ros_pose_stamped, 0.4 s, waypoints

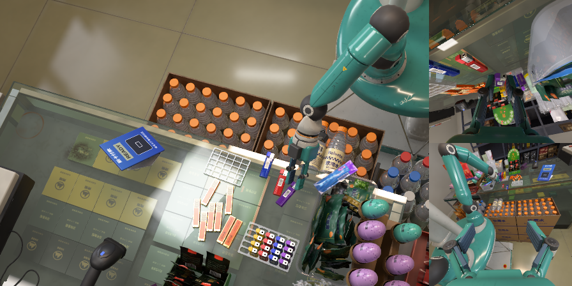R 401 -92 305, -24 90 -36, 96 17 -21, 96. L 191 653 67, 1 69 -73, -89 34 31, 23. Camera 42 1155 1681, 23 -31 -92, -93 -34 -12
right_pose: {position: {x: 0.4014, y: -0.0925, z: 0.3045}, orientation: {x: -0.572, y: -0.592, z: -0.294, w: 0.486}}
right_gripper: {position: 0.0960}
left_pose: {position: {x: 0.1915, y: 0.6527, z: 0.0671}, orientation: {x: -0.482, y: 0.794, z: 0.314, w: 0.196}}
left_gripper: {position: 0.0227}

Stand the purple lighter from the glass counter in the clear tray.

right_pose: {position: {x: 0.4010, y: -0.0925, z: 0.3047}, orientation: {x: -0.572, y: -0.592, z: -0.294, w: 0.486}}
left_pose: {position: {x: 0.1894, y: 0.6732, z: 0.0971}, orientation: {x: -0.160, y: 0.906, z: 0.383, w: 0.089}}
left_gripper: {position: 0.0113}
